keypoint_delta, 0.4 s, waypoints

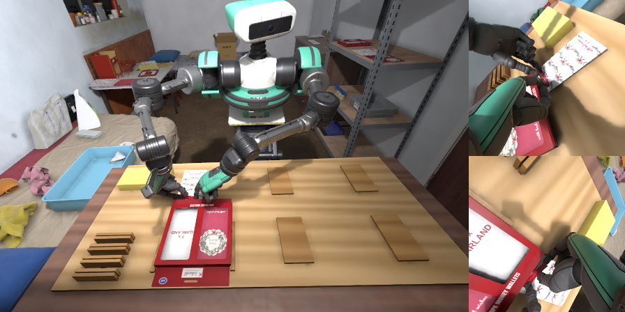R -196 502 468, 53 81 24, -85 51 15, 7, tips 15 32 125, 15 64 125, 6 44 72, -10 40 65, -22 39 59. L -85 514 455, 2 100 -7, 100 -2 0, 0, tips 33 -78 94, 29 -111 121, 5 -40 64, -10 -38 59, -22 -38 55. Base. Camera 542, -3 60 80, 100 5 0

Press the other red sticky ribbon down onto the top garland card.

R476495499505497500497502502t500500500i499500501m500500502r500500500l500500500 L499506500506500499506501499t500500500i499509503m500500500r500501500l501500500 B500500500
